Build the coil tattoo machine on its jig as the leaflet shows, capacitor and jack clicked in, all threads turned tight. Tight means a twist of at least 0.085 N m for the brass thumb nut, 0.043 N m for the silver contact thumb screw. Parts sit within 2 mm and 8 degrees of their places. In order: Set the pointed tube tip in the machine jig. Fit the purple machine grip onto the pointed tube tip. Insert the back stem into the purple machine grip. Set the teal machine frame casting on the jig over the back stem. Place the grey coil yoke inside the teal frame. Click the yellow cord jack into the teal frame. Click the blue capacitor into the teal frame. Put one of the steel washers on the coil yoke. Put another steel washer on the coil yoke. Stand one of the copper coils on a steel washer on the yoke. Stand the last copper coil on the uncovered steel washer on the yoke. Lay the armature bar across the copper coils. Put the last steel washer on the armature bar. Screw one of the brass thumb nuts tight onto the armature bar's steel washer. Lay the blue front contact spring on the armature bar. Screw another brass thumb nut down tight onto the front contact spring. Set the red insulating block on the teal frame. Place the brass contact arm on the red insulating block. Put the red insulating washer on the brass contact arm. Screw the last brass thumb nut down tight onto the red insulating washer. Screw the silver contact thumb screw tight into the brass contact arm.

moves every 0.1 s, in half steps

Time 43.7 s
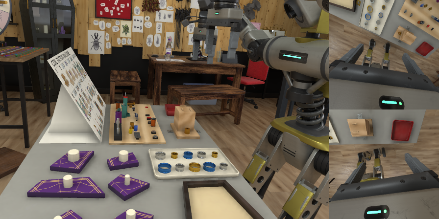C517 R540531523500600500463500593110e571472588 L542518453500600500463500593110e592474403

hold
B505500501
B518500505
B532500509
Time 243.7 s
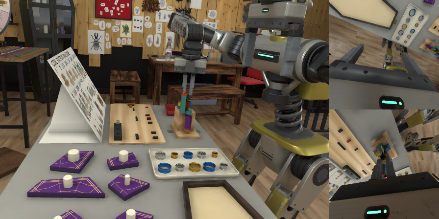C517 R525558490500600500599500489012e515495561 L554518392500600500466500594110e609489354

R500500500500606500500e504486499
R500500500500606500500
R500500500500606500500
R500500500500608500500e506482497
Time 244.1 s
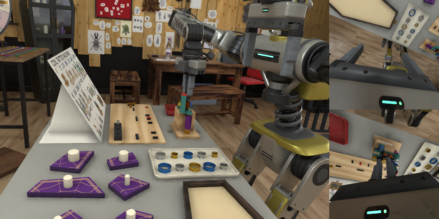C517 R525558490500600500555500416012e516493561 L554518392500600500466500594110e609489354

R500500500500604500500
R500500500500572500500
R500500500500530498500
hold
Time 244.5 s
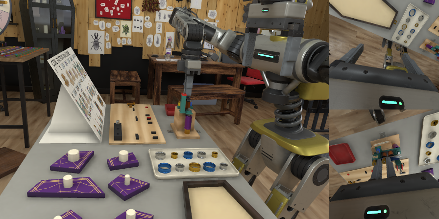C517 R525558490500600500516500401013e517491560 L554518392500600500466500594110e609489354

hold
R500500500500500500510
R500500500500500500504
hold
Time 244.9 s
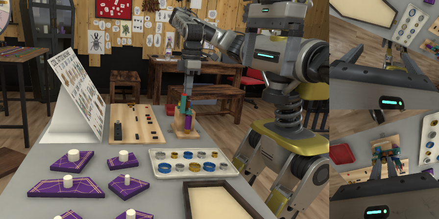C517 R525558490500600500516500401017e517491560 L554518392500600500466500594110e609489354

hold
hold
hold
R492476503
R483458508500498500500
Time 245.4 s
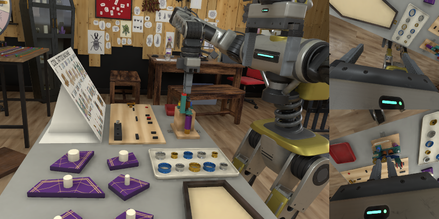C517 R524555490500600500516500401017e517490561 L554518392500600500466500594110e609489354

R468476519500482500500
R453508529500462500508
R442530536500444500500
R435538539500432502500
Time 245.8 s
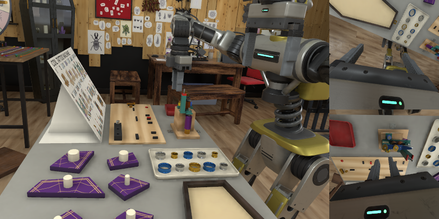C517 R515556495501600500540499408025e519495567 L554518392500600500466500594110e609489354

R431542540500426502500e510530529
R433542540500424500500
R438540535500424500500
R444538532500426502500
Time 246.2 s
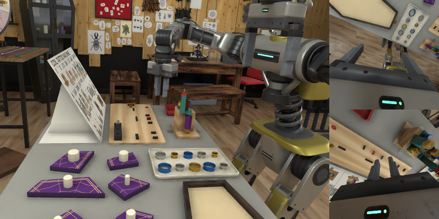C517 R499566504501600500586499449025e521502572 L554518392500600500466500594110e609489354

R453538527500428502500
R463542521500432502500
R470556516498436500500
R476566515500442500500e493518495
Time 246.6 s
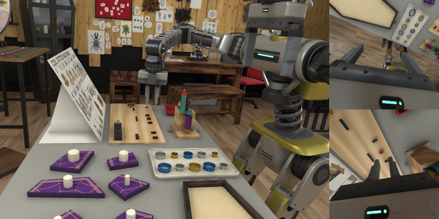C517 R492575508501600500600499490025e521507574 L554518392500600500466500594110e609489354

R485556510500456502500
R494536503500470502500
R500520500500482500500
R500512500500490500500
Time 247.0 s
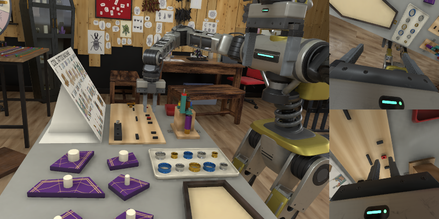C517 R490584510500600500599500516025e520509573 L554518392500600500466500594110e609489354

hold
R500502500500498500500
hold
hold
R500512500
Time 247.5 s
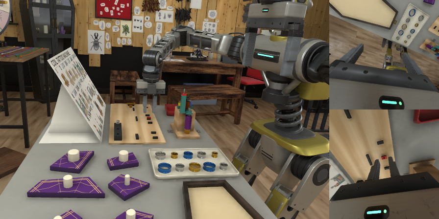C517 R490585510500600500598500518025e520509572 L554518392500600500466500594110e609489354

R500522500
R500526500
R500522500
R500512500
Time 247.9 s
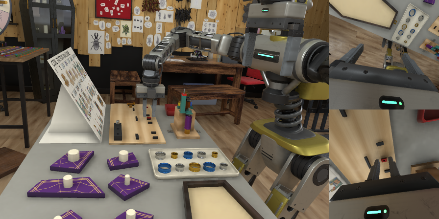C517 R490590510500600500598500517025e519511572 L554518392500600500466500594110e609489354

hold
hold
R500500500498500500475
hold
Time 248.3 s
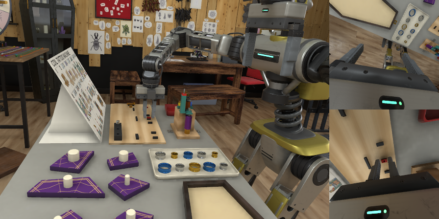C517 R490590510500600500598500517015e519511572 L554518392500600500466500594110e609489354

R500502500500500500500
hold
hold
hold
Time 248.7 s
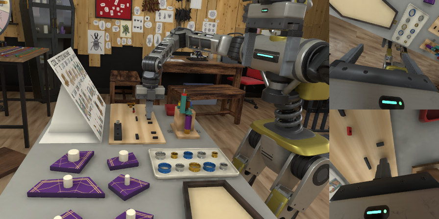C517 R490590510500600500598500517000e519511572 L554518392500600500466500594110e609489354

R500498500
hold
hold
R497484505500490500500
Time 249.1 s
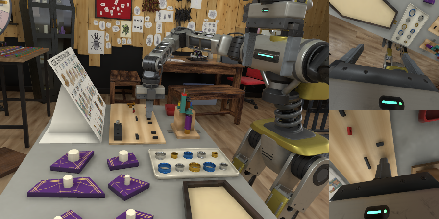C517 R490590510500600500598500517000e519511572 L554518392500600500466500594110e609489354

R489472510500478500500
R477474521500462500500
R466486533500448500500
R455492542500440500500
